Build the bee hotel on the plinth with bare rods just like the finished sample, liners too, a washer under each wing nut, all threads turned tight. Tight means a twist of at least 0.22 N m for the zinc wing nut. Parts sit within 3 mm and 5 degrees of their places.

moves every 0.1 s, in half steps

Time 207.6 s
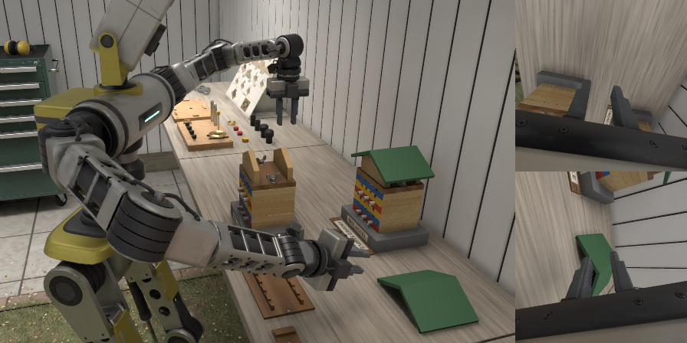C524 R557644462580536549531407517026e461587399 L521612586501600500597499525030e470575633

R546500474512530474500
R538502473508528478500
R530502473507526481500
R520502476505522483500e511518514
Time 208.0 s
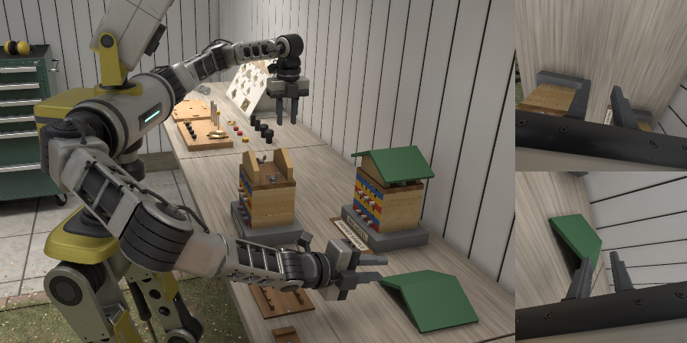C524 R565644456592519534518402506026e464594403 L521612586501600500597499525030e470575633

R515502479502516487500e510510512
R510500486501512492500
R507500491501508496500
hold
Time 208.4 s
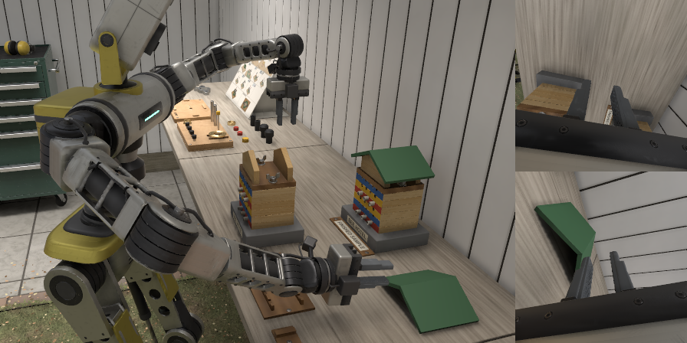C524 R566644453595514527513401504026e466595405 L521612586501600500597499525030e470574633

hold
R511526504496500513500 L524500512
R522550508493502528500 L547500526
R532554511493502528500 L556500531
